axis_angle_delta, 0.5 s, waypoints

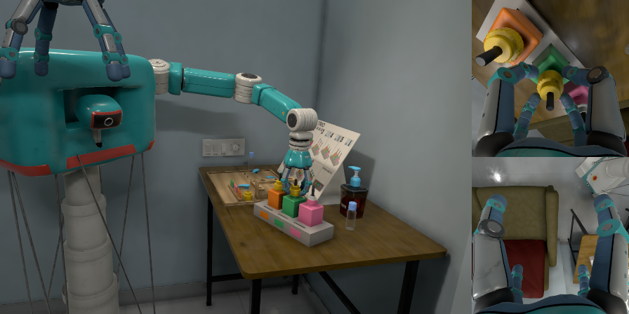R 513 -319 1216, 0 0 -100, 0 100 0, 126, tips 0 -73 123, 72 0 123, 0 72 123, -72 0 123. L 545 352 872, -1 -1 -100, 39 92 -1, 43, tips 0 28 123, 29 0 123, 0 -28 123, -29 0 123. Base. Camera 895 -562 1222, -51 82 -26, 84 53 3

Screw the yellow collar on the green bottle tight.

right position: 0.0 0.0 0.1; rotation: -0.26 0.61 0.75 0.1
left position: -0.1 0.0 0.0; rotation: 0.08 0.08 -0.99 0.2; gripper: 2.8; thumb: 0.0 -0.8 0.0; index: -0.9 0.0 0.0; middle: 0.0 0.8 0.0; ring: 0.8 0.0 0.0
base: 0.0 0.0 0.0
